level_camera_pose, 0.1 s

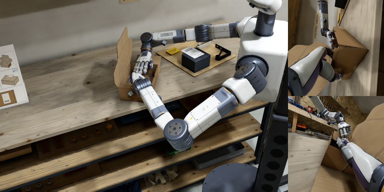R -10 1102 1619, 10 86 -50, -29 -46 -84, 29, tips 53 105 74, 27 143 97, 4 153 102, -18 145 97, -39 121 88. L -95 1056 1447, -56 73 39, -34 23 -91, 59, tips 15 -10 124, 23 -83 125, 6 -85 125, -10 -40 66, -21 -39 60. Base. Camera 1121, -2 61 79, 100 3 0
R497775655510586450471454416029t500500500i500500500m500500500r500500500l500500500 L476764612444573539466523409059t500500500i500500500m500500500r500500500l500500500 B500500500

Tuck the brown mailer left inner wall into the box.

R498777655511585449470454416028t499500501r500499501l499502497 L477767611442575531470516406060t500502500i501499500m500505500
